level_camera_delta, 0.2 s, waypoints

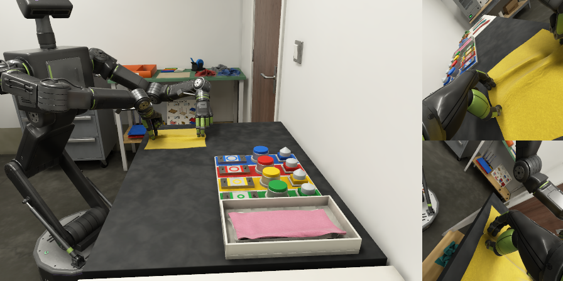R -261 478 1215, 17 98 4, -5 -3 100, 16, tips 15 32 124, 24 64 126, 6 61 125, -10 41 65, -22 39 59. L -55 476 1235, 1 99 -12, -4 12 99, 47, tips 15 -18 124, 24 -79 125, 6 -79 125, -10 -40 65, -21 -39 59. Base. Camera 494, -1 38 92, 100 2 0

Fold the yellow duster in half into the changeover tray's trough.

R500504499499500500499t500501500i500498500r500500499l500500500 L500504508501500501517t500516500i500500500m500500500r500500500l500500500 B500500500
